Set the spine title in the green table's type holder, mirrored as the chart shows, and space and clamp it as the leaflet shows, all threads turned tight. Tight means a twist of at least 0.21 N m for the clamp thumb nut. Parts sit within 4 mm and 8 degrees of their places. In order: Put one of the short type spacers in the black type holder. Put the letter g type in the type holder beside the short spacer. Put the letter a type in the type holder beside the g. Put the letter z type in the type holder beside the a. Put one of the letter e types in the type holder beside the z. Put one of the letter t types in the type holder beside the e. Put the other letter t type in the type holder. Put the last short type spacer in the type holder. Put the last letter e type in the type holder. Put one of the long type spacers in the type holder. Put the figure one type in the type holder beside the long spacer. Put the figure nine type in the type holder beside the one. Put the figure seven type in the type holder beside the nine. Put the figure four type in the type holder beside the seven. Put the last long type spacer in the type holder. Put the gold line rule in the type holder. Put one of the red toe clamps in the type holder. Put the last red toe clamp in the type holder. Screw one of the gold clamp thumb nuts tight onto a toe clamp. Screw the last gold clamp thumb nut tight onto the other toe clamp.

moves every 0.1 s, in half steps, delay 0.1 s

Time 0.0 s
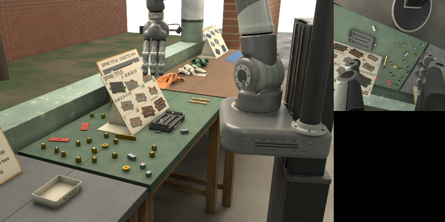C520 R493578591500600500489500401152t500408676i530590678m500590678r470590678e557472526

hold
Ri500503499r500503499
Ri500513494r500513494
Ri500520490r500520490
Ri500527483r500527483
Ri500521485r500521485
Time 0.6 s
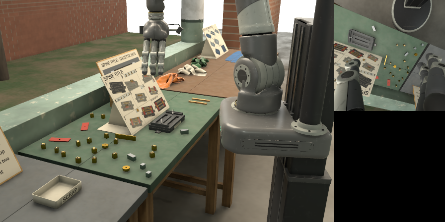C520 R493578591500600500489500401152t500408676i530606671m500590678r470606671e557472526

Ri500513490r500513490
Ri500507494r500507494
hold
Rt500501500m500499500
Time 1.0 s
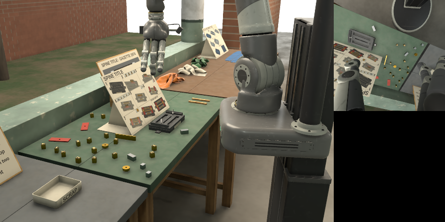C520 R493578591500600500489500401152t500407676i530624658m500590678r470624658e557472526

R491494496501510498500t500509500m500491500
R476486490500526496500t500512500i500502498m500488500r500502498
R454482480497548492500t500511499m500489499
R436484472494570489500t500509499m500490499
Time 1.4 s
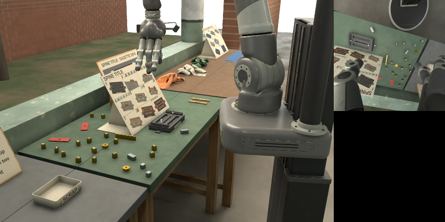C520 R489576589502600499475500403139t500417676i530622659m500579679r470622659e556472526

R425488468492584488500t500507500m500489500
R419494465490588487500t500507500m500488500
R417498464490592489500t500507500m500488500
R417504464488592493500t500507500m500488500
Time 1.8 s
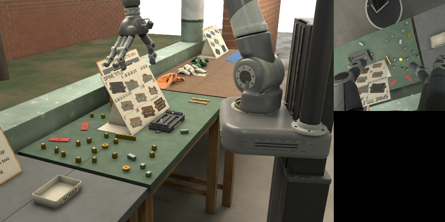C520 R472574582509599489421500439116t500426676i530622660m500565678r470622660e545476533

R419520465485590496500t500508500m500488500
R423542467485590500500t500508499m500488500
R432568471486578503500t500509499m500488496
R449592476489560504500t500509500m500488491
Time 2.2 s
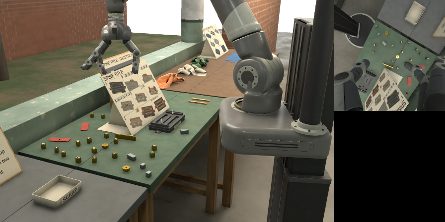C520 R454580574500597476400501504092t500435676i530622660m500550678r470622660e533483538

R468606484494542504500t500510500m500487484
R480612491496526505500t500510500m500488486
R489614495498516506500t500510500m500489492
R493616497498512504500t500512493m500490497
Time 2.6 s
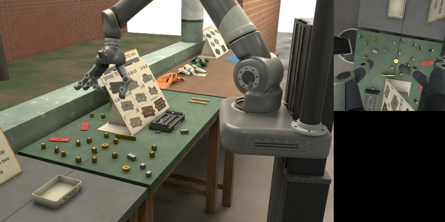C520 R447604570492595471405502532064t500446676i530622660m500533661r470622660e526489542

R494608498501510503500t500512488m500489499
R494596498501508503500t500512485m500495500
R496576498501506503500t500512488m500495500
R500554500501504503500t500509493
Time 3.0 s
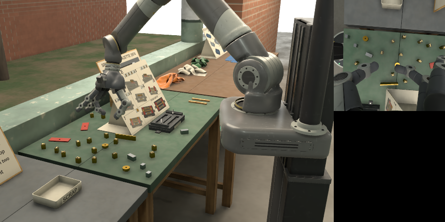C520 R445626569490595471408502539037t500462663i530622660m500523660r470622660e518497547

R500532500t500507497m500498500
R500516500501502503500t500505500
Rt500505501
Rt500503500m500499499
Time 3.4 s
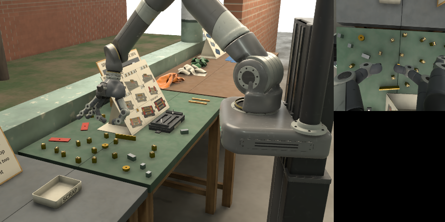C520 R445633569488595472409500541027t500471658i530622660m500521660r470622660e515501550

Rt500505498i500501499m500493497r500501499
Rt500501500i500503497m500499500r500503497
Rt500504499i500501499m500495498r500501499
Rt500503501i500504496m500504502r500504496
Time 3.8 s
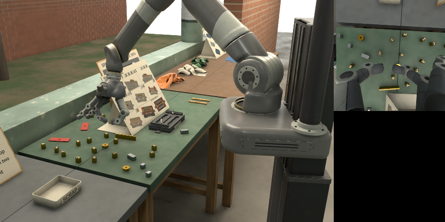C520 R445633569488595472409500541020t500474657i530621660m500517659r470621660e516501550

Ri500505496r500505496
hold
hold
R515496511500508500500i500501499r500501499
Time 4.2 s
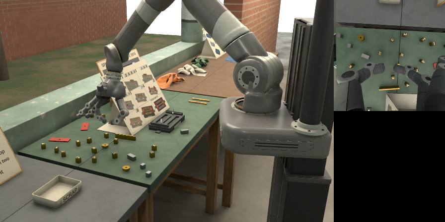C520 R445633569488595472409500540020t500477658i530624657m500520660r470624657e516501550

R534488521500516500500
R560478537500520500500
R579472549500520500500
R590474558500518500500
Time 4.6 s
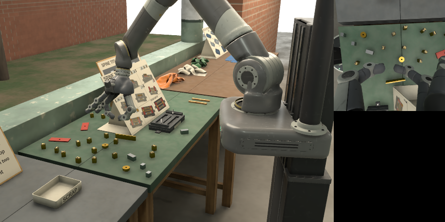C520 R454629575484595474414500551020t500477658i530625657m500521660r470625657e521497550

R592480564500522500500
R590492569498540499500
R588502575498558499500
R585510576500572500500
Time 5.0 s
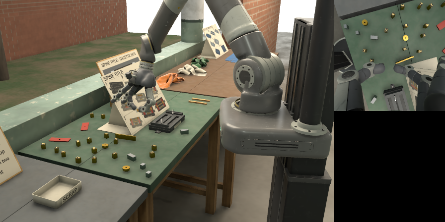C520 R474626590478595478430500572020t500477658i530625657m500521660r470625657e533490552

R584516578500580500500
R582516579500584500500
R580518578501586498500
R572516570501578498500
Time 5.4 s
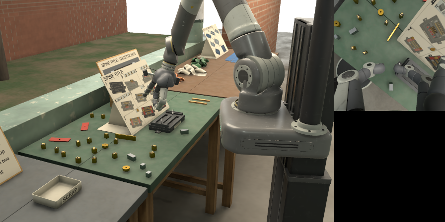C520 R493629608469595495486500599020t500477658i530625657m500521660r470625657e540488554

R563514562501570498500
R548512549503554499500
R533508534503538499500
R519504521502522501500
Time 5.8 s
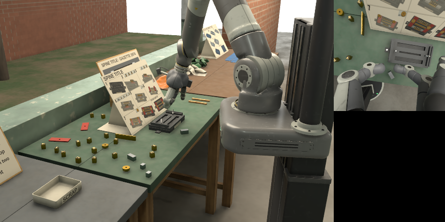C520 R506632621471595510534500594020t500477658i530625657m500521660r470625657e541489555

R507502509502508501500
R501500503501502498500
hold
hold
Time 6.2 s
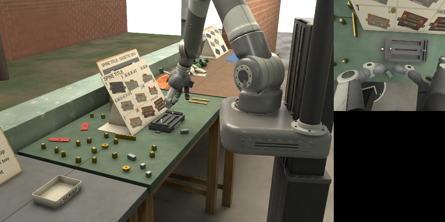C520 R507633623472595512541500591020t500477658i530625657m500521660r470625657e541489556

hold
hold
hold
hold
R498494484500486500500
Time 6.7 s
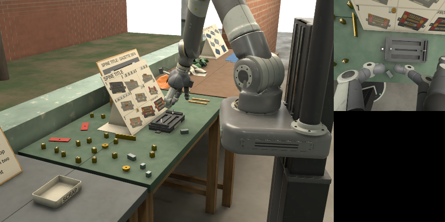C520 R507633623472595512540500592020t500477658i530625657m500521660r470625657e541489555

R494486463501468498500
R487480434502444494500
R481482407501422492500
R478488395501410492500
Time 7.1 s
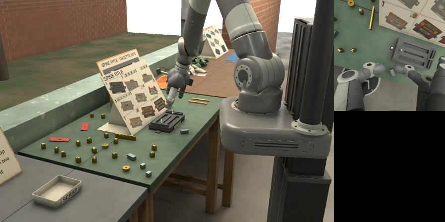C520 R505629612472596505509498600020t500477658i530625657m500521660r470625657e543486552

R478492390504404491500
R476496389506404492500
R475500387505404493500
R477500388506404496500
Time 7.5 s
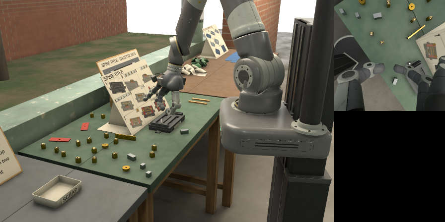C520 R500628588480598491440495580020t500477658i530625657m500521660r470625657e545481545

R478500388508406497500
R477500388507406499500
R475500387506406501500
R477502388507406503500
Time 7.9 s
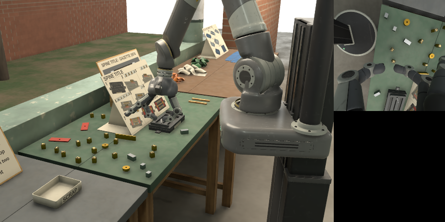C520 R495628562490599486402493518020t500477658i530625657m500521660r470625657e544478537

R478508388507408503500
R479522391505410504500
R479540397504416506500
R484564417502430505500
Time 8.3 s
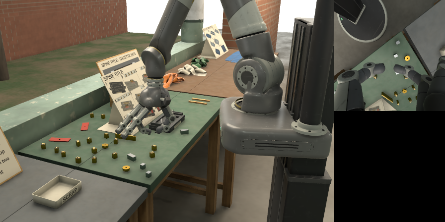C520 R491632538497599487415491448020t500477658i530625657m500521660r470625657e541477531

R488580436500448504500
R490578457500466504500
R492566473500478504500
R494550484500486504500
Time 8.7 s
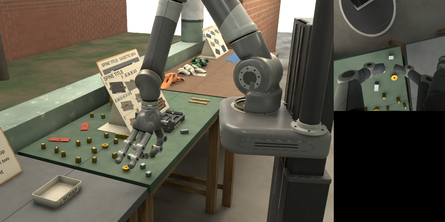C520 R488648525499599488440490421020t500477658i530625657m500521660r470625657e525486534

R495536491499492502500
R495524496500496500500
R496516500
R497510501
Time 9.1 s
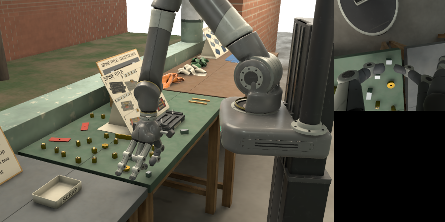C520 R487656523499599488445489417020t500477658i530625657m500521660r470625657e517492536

R499502502499500502500
hold
hold
hold
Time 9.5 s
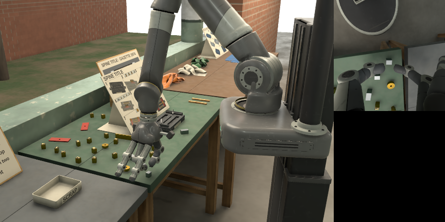C520 R487656523498599487445488417020t500477658i530625657m500521660r470625657e516493537

R499512497
R499524497500502500500m500499500
R499528497t500502499i500498502m500496498r500498502
R499526497t500503500i500500499m500497500r500499500
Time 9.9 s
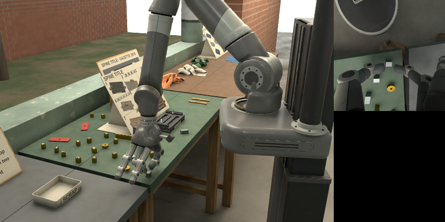C520 R486660523498599487444488418020t500477658i530625657m500520660r470625657e514495537

R501516498t500505500m500495500
R500506500i500501499m500496501r500501499
Rt500499500i500503497m500499500
Rt500501498i500502499m500495497r500502498
